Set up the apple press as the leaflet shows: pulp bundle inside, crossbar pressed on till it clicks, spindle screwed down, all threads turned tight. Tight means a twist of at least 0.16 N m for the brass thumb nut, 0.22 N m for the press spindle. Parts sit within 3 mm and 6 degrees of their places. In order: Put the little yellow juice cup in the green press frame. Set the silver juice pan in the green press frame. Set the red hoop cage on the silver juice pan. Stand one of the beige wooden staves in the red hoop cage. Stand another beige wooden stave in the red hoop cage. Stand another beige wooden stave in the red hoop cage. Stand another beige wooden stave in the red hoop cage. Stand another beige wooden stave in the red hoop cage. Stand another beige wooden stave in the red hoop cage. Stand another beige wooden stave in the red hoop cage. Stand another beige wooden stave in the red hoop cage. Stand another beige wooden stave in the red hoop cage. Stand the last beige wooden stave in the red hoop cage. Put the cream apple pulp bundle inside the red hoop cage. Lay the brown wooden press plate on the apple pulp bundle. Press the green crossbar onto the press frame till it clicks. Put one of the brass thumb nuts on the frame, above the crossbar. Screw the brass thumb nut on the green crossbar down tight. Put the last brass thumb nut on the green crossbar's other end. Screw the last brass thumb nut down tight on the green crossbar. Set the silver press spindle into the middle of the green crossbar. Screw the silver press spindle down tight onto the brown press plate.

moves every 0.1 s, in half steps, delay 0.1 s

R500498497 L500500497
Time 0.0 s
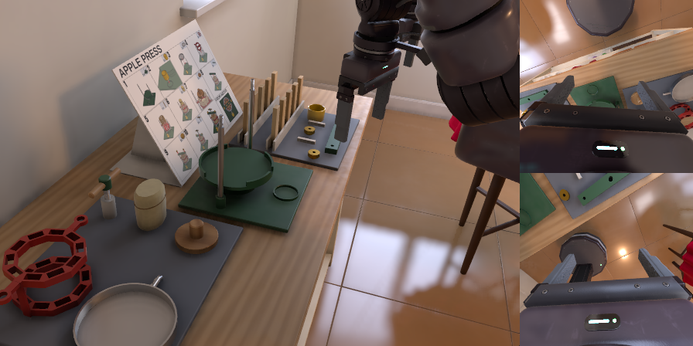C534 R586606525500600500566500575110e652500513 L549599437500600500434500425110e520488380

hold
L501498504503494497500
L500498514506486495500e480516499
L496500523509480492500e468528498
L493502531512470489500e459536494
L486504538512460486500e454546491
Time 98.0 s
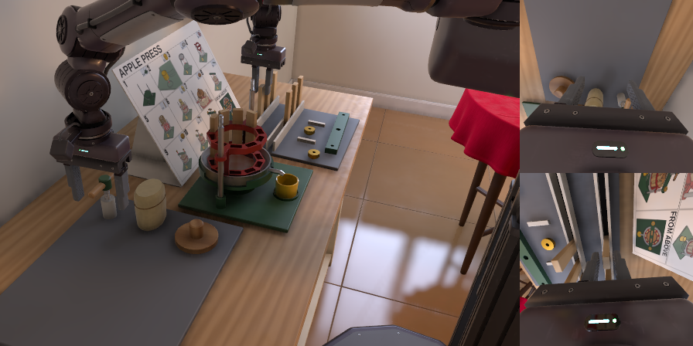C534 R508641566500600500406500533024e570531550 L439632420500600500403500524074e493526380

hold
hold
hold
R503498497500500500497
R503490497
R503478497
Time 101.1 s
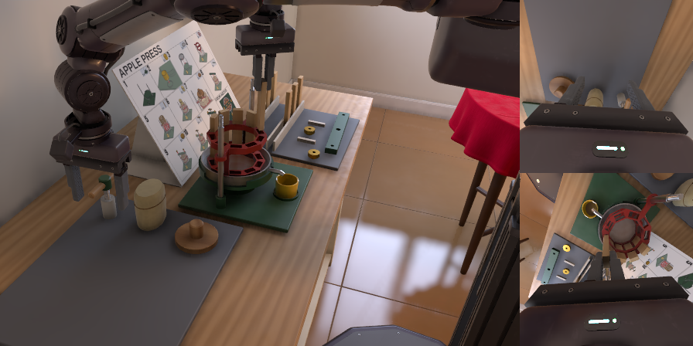C534 R507606491500600500405500468011e558506536 L439632420500600500403500524074e493526381

R504498502
R504500502
R504504502
R503510500
R503520500
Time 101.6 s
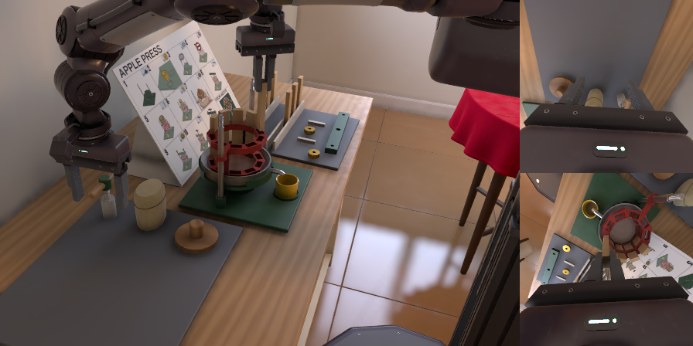C534 R507607491500600500405500468011e558506536 L439632419500600500403500524074e493526381

R503534500
R503554500
R503568500
R503564500e483536488
R504554502e486526488
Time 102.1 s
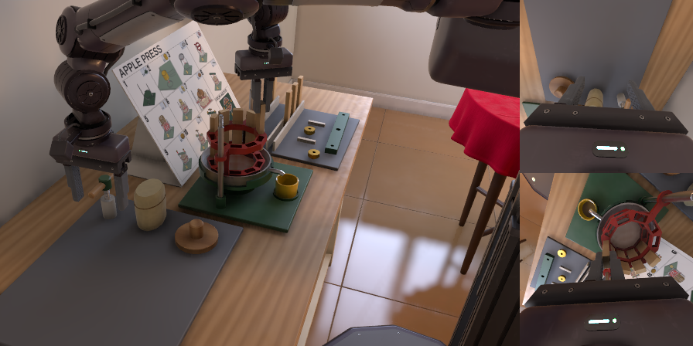C534 R507621491501600500405501468011e555513535 L439632419500600500403500524074e493526381

R504536502e490520490
R503520500e495518494
R503508500e496512496
hold
hold
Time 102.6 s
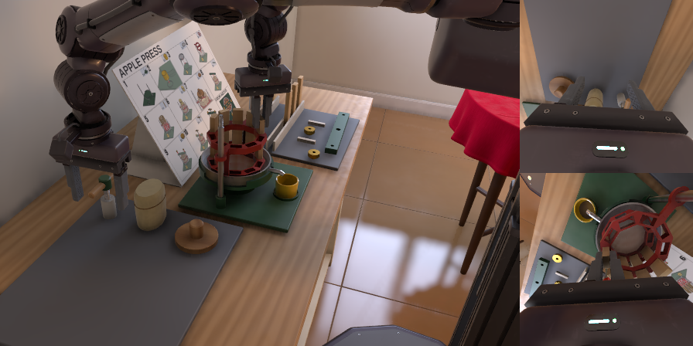C534 R507628491500600500405500468011e553518534 L439632419500600500403500524074e493526380

hold
R503500500500500500513
hold
hold
hold
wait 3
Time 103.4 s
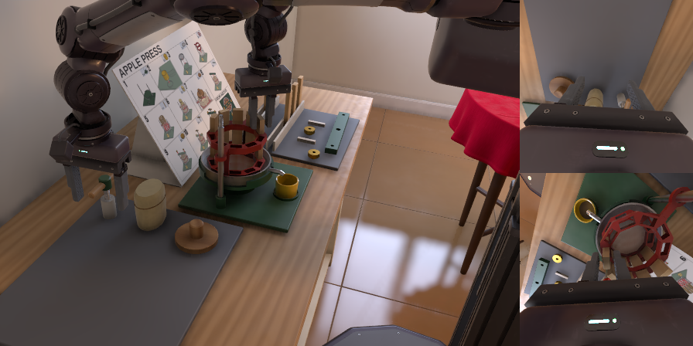C534 R507629491500600500405500468024e553518534 L439632419500600500403500524074e493526381

R501490501
R503478503
R507458504500502500500
R515444513500504500500
R534452539500512500500
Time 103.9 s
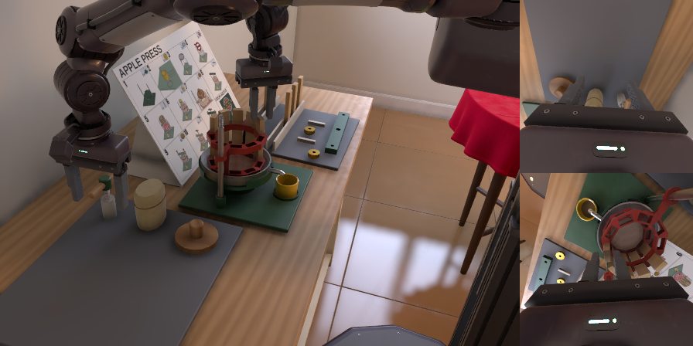C534 R508622492500600500405500468024e554515535 L439632419500600500403500524074e493526381

R554472570500522500500
R559488587500526500500e569492562
R556498592500528500500e568496552
R549506594500528500500e568504546
R539512595500528500500e569506542
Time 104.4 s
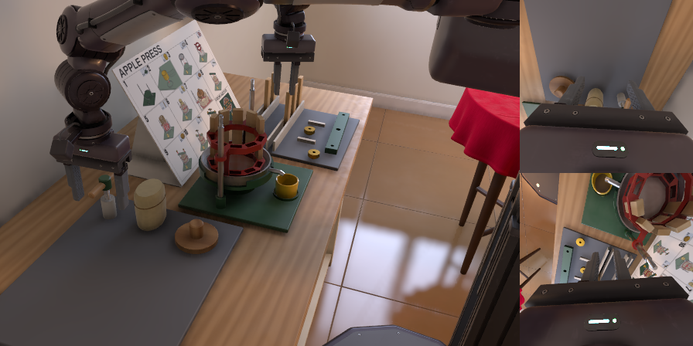C534 R522617513500600500400500490024e571511550 L439632420500600500403500524074e493526381

R531516597500528500500e563520535
R525518600500528500500e558534530
R518522601500528500500e543524520
R509526601500526500500e522518509
R501528595500524500500e511522506
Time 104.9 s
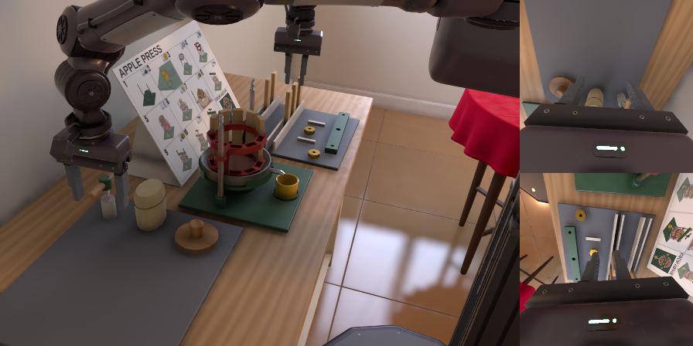C534 R528623541500600500402500517024e590516559 L439632420500600500403500524074e493526381

R496534586500522500500e499534501
R495538565501518499500e489536500
R496536542503512500500e482526495
R497526520
R501516504
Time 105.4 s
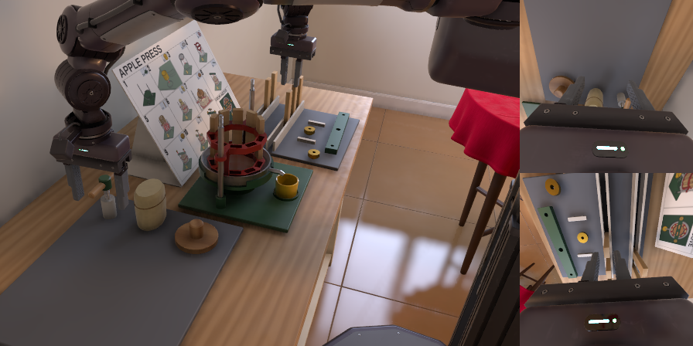C534 R527633559500600500406500533024e591523560 L439632420500600500403500524074e493526381

hold
hold
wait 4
R500498497
hold
hold
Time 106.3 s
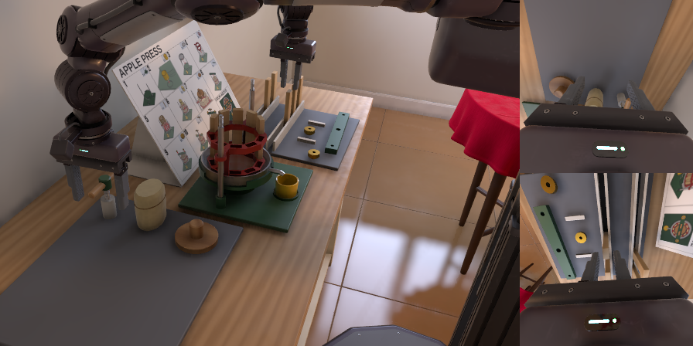C534 R527634560500600500406500533024e590524560 L439632420500600500403500524074e493526381

hold
R501506499
R501514499
R504524499
R504530499
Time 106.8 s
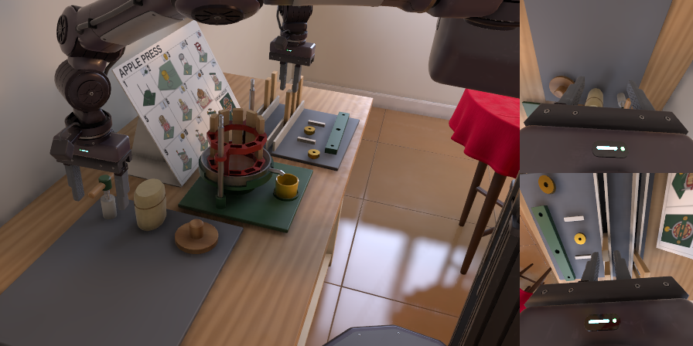C534 R527636560500600500406500533024e589525560 L439632420500600500403500524074e493526381

R503526497
R503514497
hold
hold
R501498499500502500485
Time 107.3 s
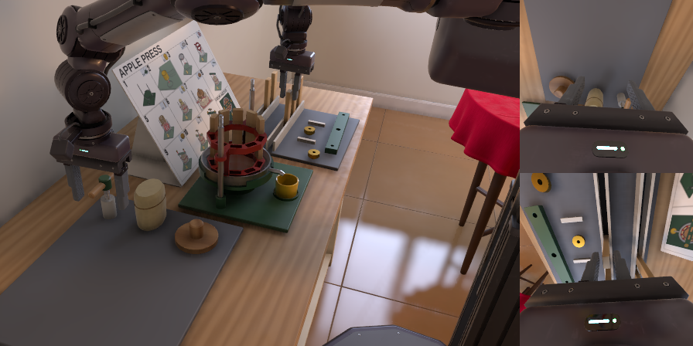C534 R527641559500600500406500533024e588527559 L439632420500600500403500524074e493526381

hold
hold
hold
hold
hold
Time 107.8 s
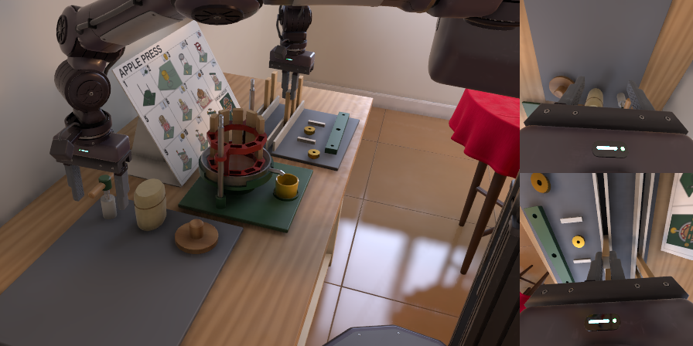C534 R527642559500600500406500534012e588528559 L439632420500600500403500524074e493526381

hold
R501490499500500500497
R501478499
R500454497
R496432493500498500500
R474426475500492500500e485468495
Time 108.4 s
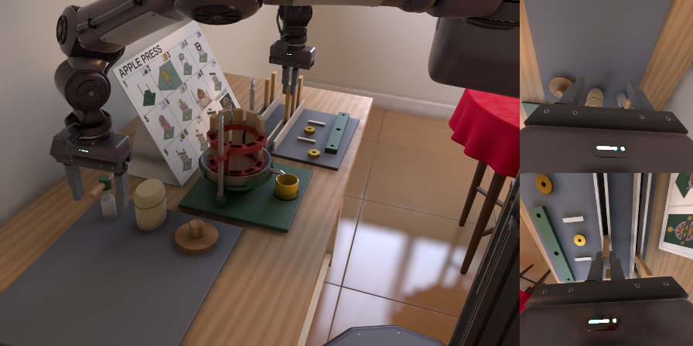C534 R527636559500600500406500534011e590525560 L439632420500600500403500524074e493526381

R452428455500486500500e457470483
R438436440500482500500e441470475
R434442433500480500500e437476471
R436444429500480500500e436480467
R442448426500480500500e432480460
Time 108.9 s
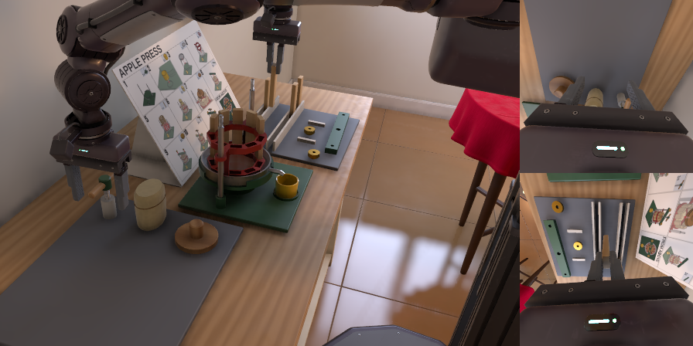C534 R513618547500600500402500521011e581517556 L439632420500600500403500524074e493526381

R444450423500480500500
R447452420500480500500
R449456416500478500500
R452458414500478500500
R456460409500478500500e443472436
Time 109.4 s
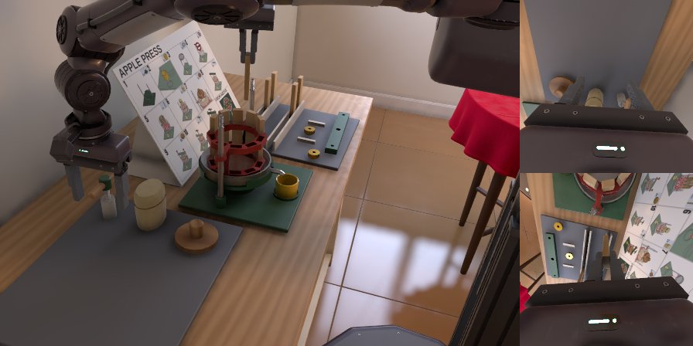C534 R497605526500600500400500501011e565511545 L439632420500600500403500524074e493526381

R462462407500478500500e446468430
R466466406500478500500e450476429
R469472403499478501500e453488429
R473482402499478501500e457494428
R479496405499480501500
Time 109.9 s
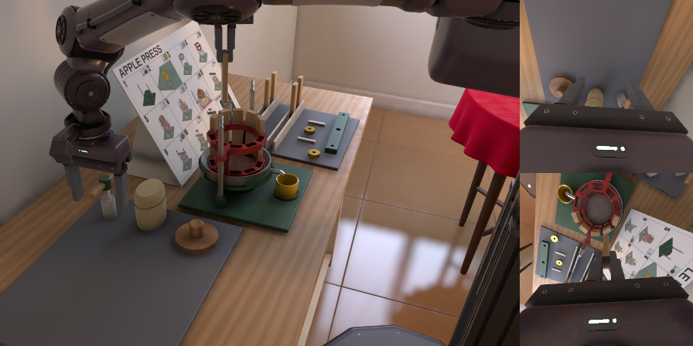C534 R486595499500600500402500480011e552504528 L439632419500600500403500524074e493526381

R488524429500486500500
R496546457500490500500
R501548483
R501540499
R504524502
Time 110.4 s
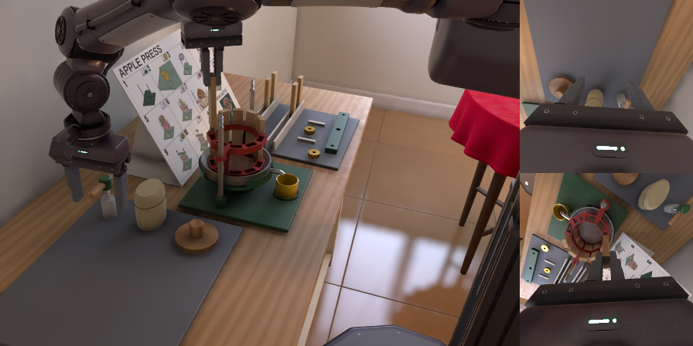C534 R481602482501600500405501468011e544508516 L439632419500600500403500524074e493526381

R506510500
R503502500
R503500500
hold
hold
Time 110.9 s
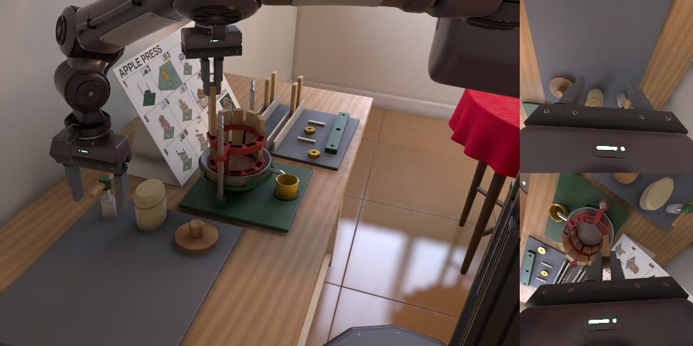C534 R481606482500600500405500468011e544511516 L439632419500600500403500524074e493526380

hold
hold
R506498503
R507498504
hold
hold
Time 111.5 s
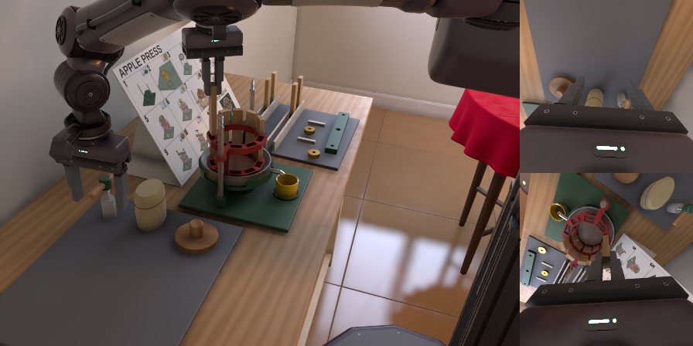C534 R482606483500600500405500468011e544511516 L439632419500600500403500524074e493526381

hold
R504504502
R503510500
R503522500
R504534502
R504552502
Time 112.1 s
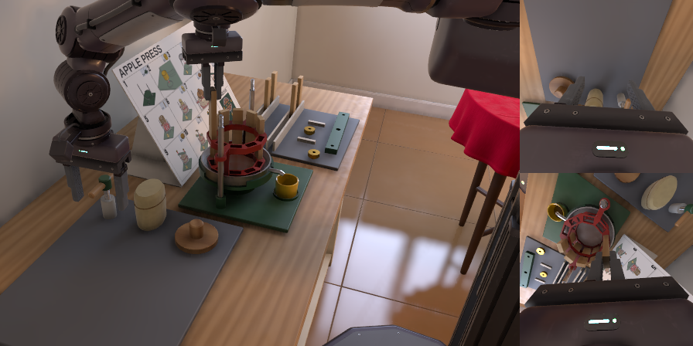C534 R482610483500600500405500468011e544512516 L439632419500600500403500524074e493526381

R504568502
R504566502
R504554502
R503536500
R504522502
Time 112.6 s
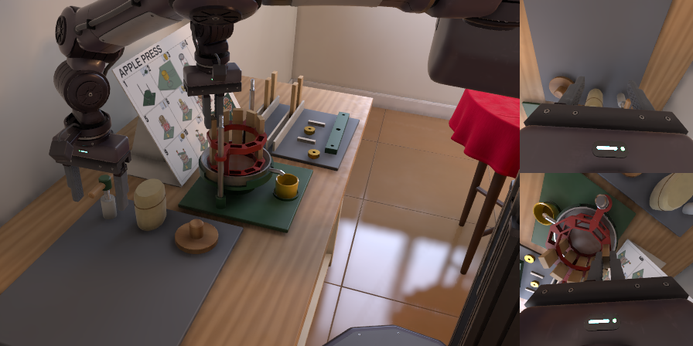C534 R482627483501600500405500468011e542522514 L439632419500600500403500524074e493526381

R504510502
hold
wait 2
R504500502500500500513
hold
hold
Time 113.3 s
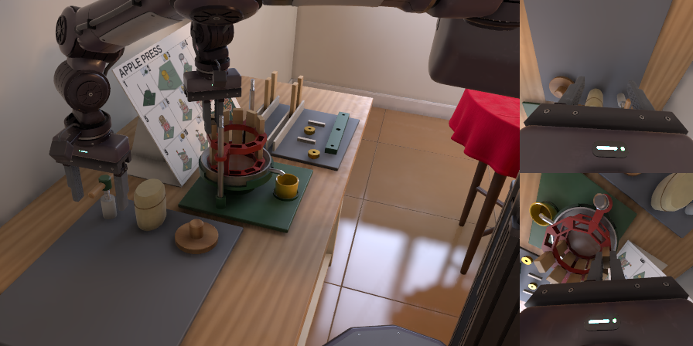C534 R482629483500600500405500468011e542524513 L439632419500600500403500524074e493526381

hold
R504500502
hold
R504492502
R504484502
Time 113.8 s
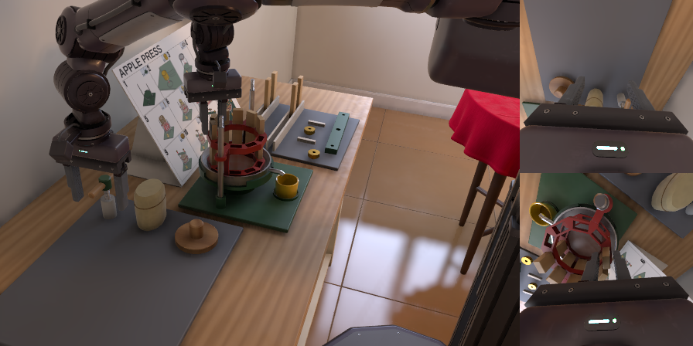C534 R482629483500600500405500468024e542524513 L439632419500600500403500524074e493526381

R503468506500502500500
R504448513
R504444540499506501500e512462524
R506462577500514500500
R508480602500520500500
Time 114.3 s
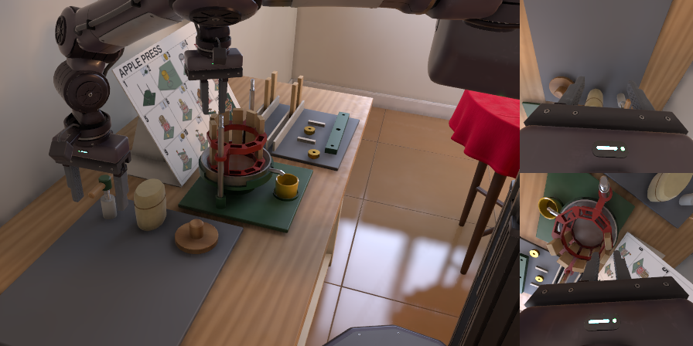C534 R482618489500600500404500471024e544518517 L439632419500600500403500524074e493526380

R511492611500520500500
R515500609500520500500
R519502608500520500500
R525504606500520500500
R529506607500522500500
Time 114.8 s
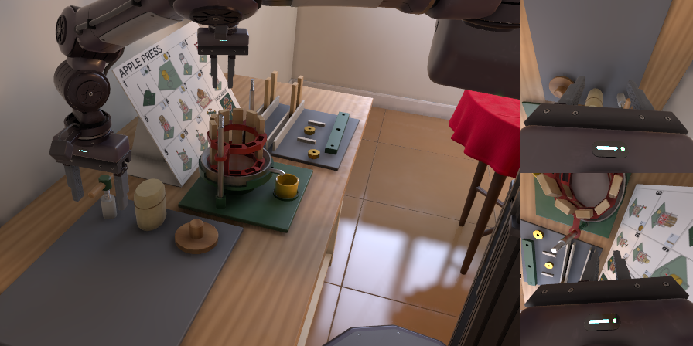C534 R485617519500600500400500491024e552516532 L439632420500600500403500524074e493526380

R533510606500522500500e527506535
R536512603500520500500
R541514602500520500500
R546516599500520500500
R549516596500520500500
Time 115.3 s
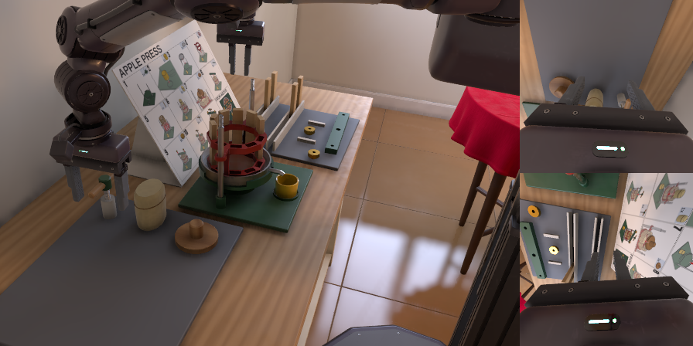C534 R495621548500600499401500511024e562518544 L439632420500600500403500524074e493526381

R552520594500520500500e529526525
R554524589501520501500e529528522
R554526584503518500500e522526518
R550530571501516499500
R539534551500512500500
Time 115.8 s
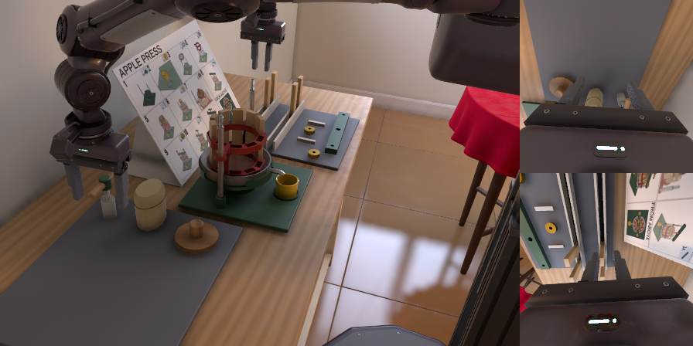C534 R509628574500600500404500529024e572523552 L439632420500600500403500524074e493526381

R523528530501508501500
R512522510
R504510499500500500500
hold
R503498497
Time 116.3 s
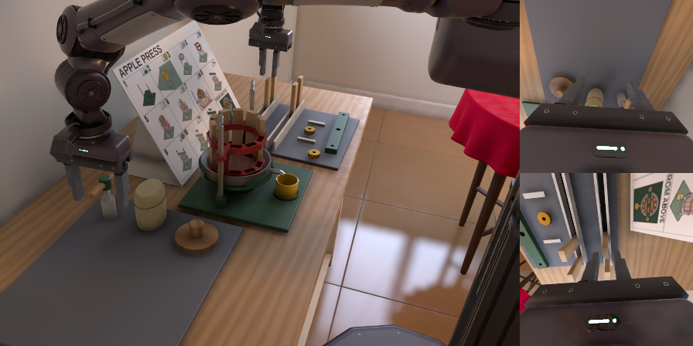C534 R513634580500600500406500534024e574528553 L439632420500600500403500524074e493526380

hold
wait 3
R500498494
hold
hold
hold
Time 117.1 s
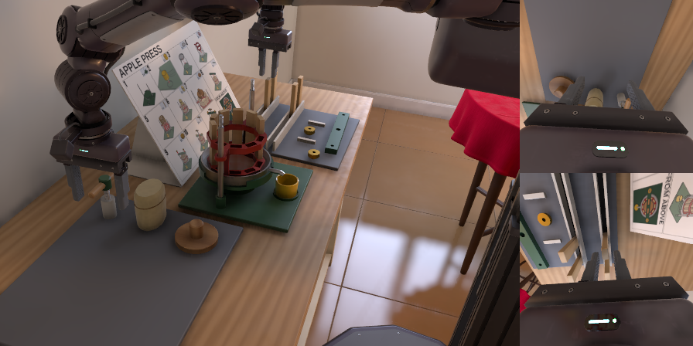C534 R512634579500600500406500534024e574528553 L439632420500600500403500524074e493526380

R504504496
R506512497
R506524497
R504530496
R503524497
R503514497
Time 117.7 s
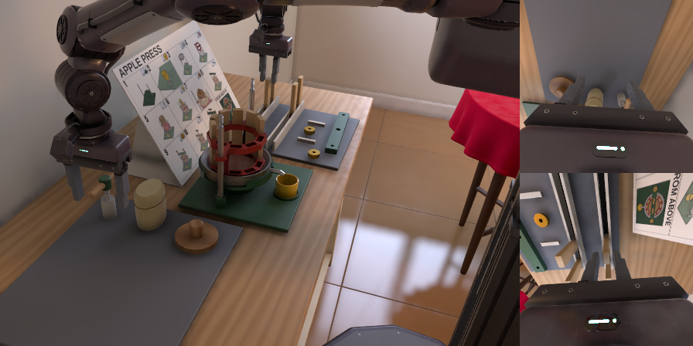C534 R513639579500600500406500534024e573531552 L439632420500600500403500524074e493526380

hold
hold
hold
R504498499500500500485
hold
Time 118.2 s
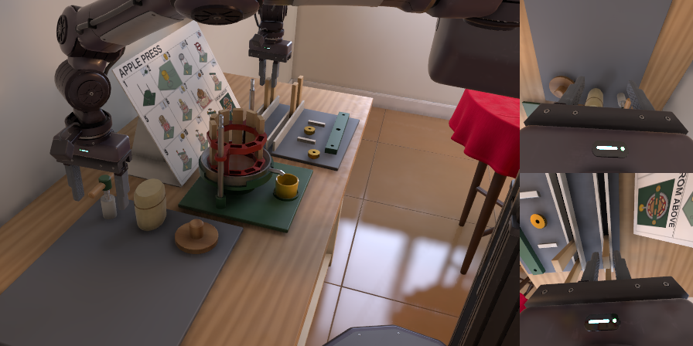C534 R513641579500600500406500534024e572533551 L439632420500600500403500524074e493526380

R503498497
hold
hold
hold
hold
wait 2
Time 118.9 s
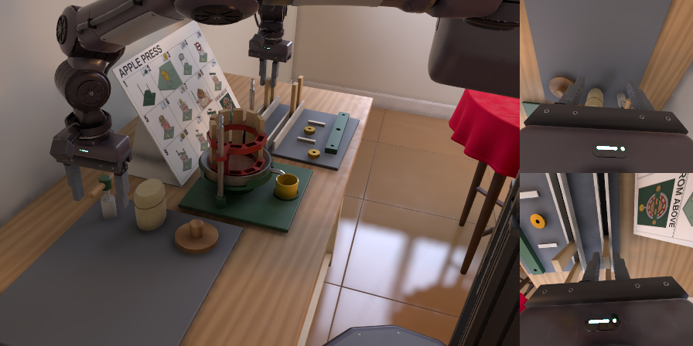C534 R513641579500600500406500534014e572533551 L439632420500600500403500524074e493526380

hold
hold
R503490497500500500497
R503480497
R503458497
R503436492
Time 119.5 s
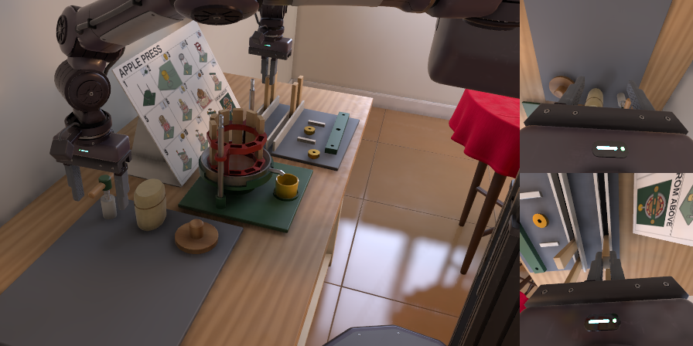C534 R513639579500600500406500534011e573531552 L439632420500600500403500524074e493526380

R501428466
R499430438
R498436419500498500500e511462503
R499444411e507466502
R497450407e497476497
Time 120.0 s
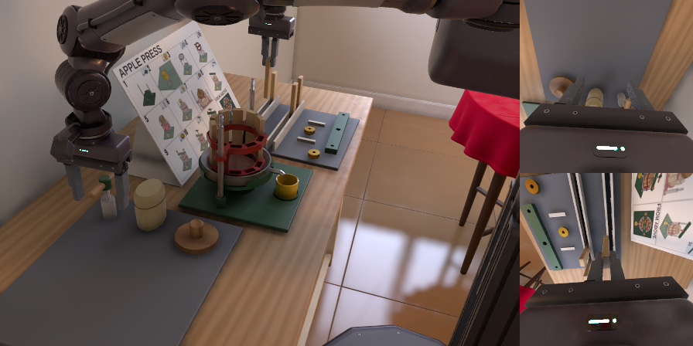C534 R512620565500600500406500533011e580520556 L439632420500600500403500524074e493527380

R497452407
R497454407500498500500
R497456407
R497458404e472478482
R496460402499498499500e467466476
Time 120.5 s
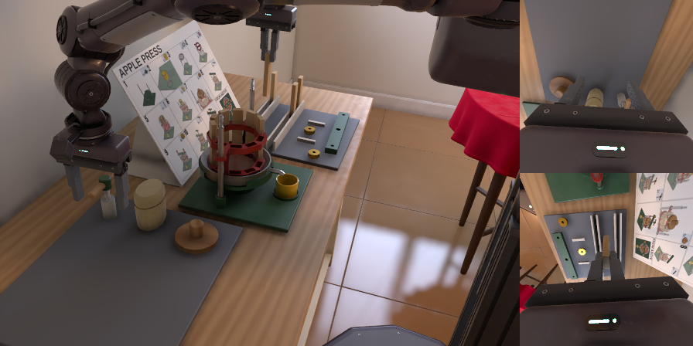C534 R511608539499600500405499532011e580514555 L439632420500600500403500524074e493526381

R496462402e463466472
R496464402e463474472
R498466401e457470463
R498468401500498500500e456470459
R498474401e455480458
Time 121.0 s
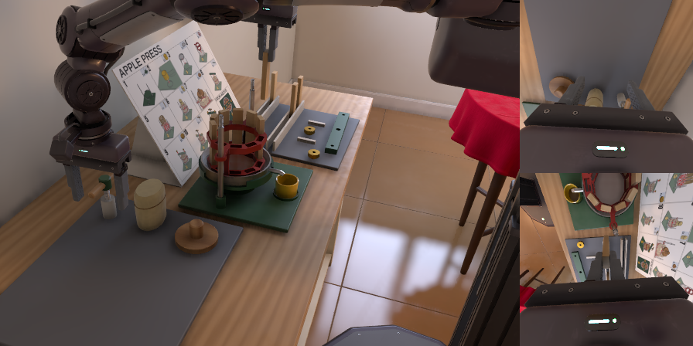C534 R509598512500600500405500531011e571505548 L439632420500600500403500524074e493526381

R496478399e452474449
R498488401e451478445
R499502408500498500500e453498450
R499528435e460518463
R500548467e471528478
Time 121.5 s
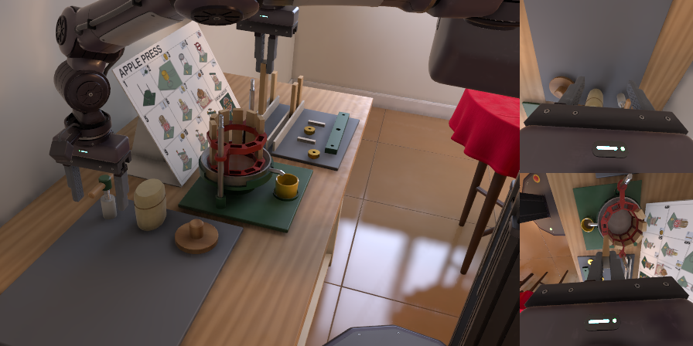C534 R508596485500600501405500530011e559500535 L439632419500600500403500524074e493526381

R502548490
R503536500
R503520500
R504510499
hold
